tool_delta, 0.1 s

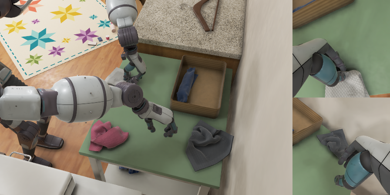R 49 959 651, 0 100 0, 99 0 -15, 34, tips 21 31 153, 30 85 154, 6 85 154. L -98 1046 1022, -50 86 0, -86 -50 -1, 2, tips 19 -47 152, 31 -68 153, 6 -71 153. Camera 1079, 0 76 65, 100 1 0

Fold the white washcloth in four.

R500500500500500500501t500500500i500500500m500500500 L501499499500500500498t504485494i499508497m500505499
